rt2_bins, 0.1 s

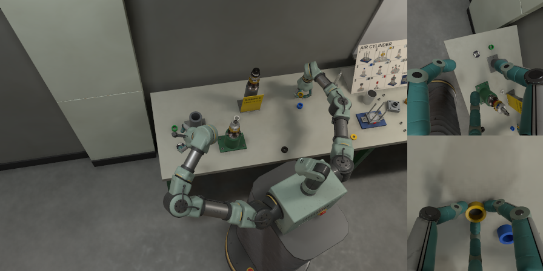R 591 -497 835, 0 0 -100, -88 48 0, 31, tips 0 -22 147, 21 12 147, -21 12 147. L 472 330 1210, 48 12 -87, 88 -6 47, 69, tips 0 42 146, 37 -21 146, -37 -21 146. Base. Camera -209 660 2692, 40 -24 -88, -49 -87 2

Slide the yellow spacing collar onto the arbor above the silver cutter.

0 128 128 128 128 128 128 227 128 129 127 126 126 127 130 126 127 128 128 128 128 128 128 130 128 128 128 128 128 128 128 128 128 128 128 128
